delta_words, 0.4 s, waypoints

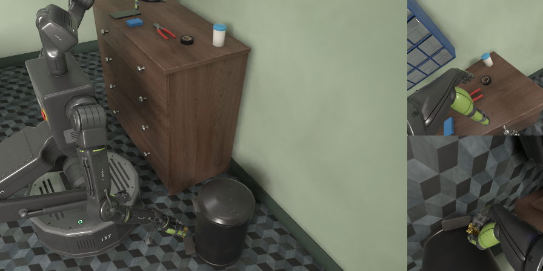R -16 1362 859, 87 50 -6, -38 74 56, 17, tips 15 29 124, 21 62 125, 5 60 125, -12 58 121, -28 58 109. L -187 456 1334, 19 98 -4, -84 14 -52, 96, tips 15 12 123, 21 -106 124, 4 -106 125, -13 -107 122, -28 -104 102. Camera 1465, 4 65 76, 100 -6 0

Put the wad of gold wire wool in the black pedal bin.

R right 19 down 23 away 1 tipaway 1 cw 5 close 15t501521493i499489497m500494498r500497499l500500500 L right 0 tipaway 0
